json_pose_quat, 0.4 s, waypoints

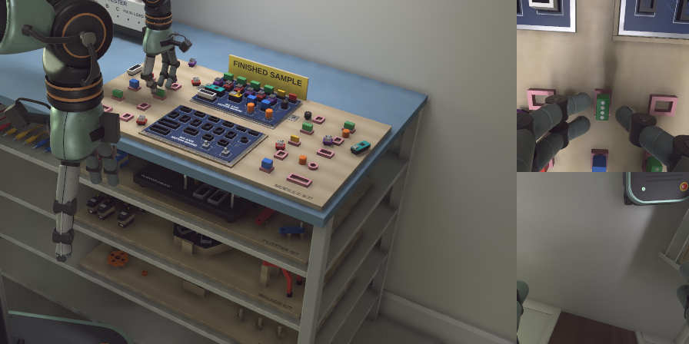R 327 -369 1069, 0 0 -100, 0 100 0, 126, tips 0 -75 146, 12 74 147, -12 74 147. L 215 432 829, 0 0 -100, -38 -93 0, 21, tips 0 20 146, 12 -18 146, -12 -18 146. Base. Camera 586 -1018 1584, -7 83 -55, 99 13 6
{"right": {"position": [0.327, -0.369, 1.069], "rotation": [0.001, 0.000, -1.000, -0.001], "gripper": 0.126, "thumb": [0.000, -0.075, 0.146], "index": [0.012, 0.074, 0.147], "middle": [-0.012, 0.074, 0.147]}, "left": {"position": [0.215, 0.432, 0.829], "rotation": [0.001, -0.981, 0.194, 0.002], "gripper": 0.021, "thumb": [0.000, 0.020, 0.146], "index": [0.012, -0.018, 0.146], "middle": [-0.012, -0.018, 0.146]}, "base": [0.000, 0.000, 0.000]}

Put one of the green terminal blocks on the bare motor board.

{"left": {"position": [0.215, 0.432, 0.818], "rotation": [0.002, -0.981, 0.194, 0.001], "gripper": 0.022, "index": [0.012, -0.019, 0.146], "middle": [-0.012, -0.019, 0.146]}}
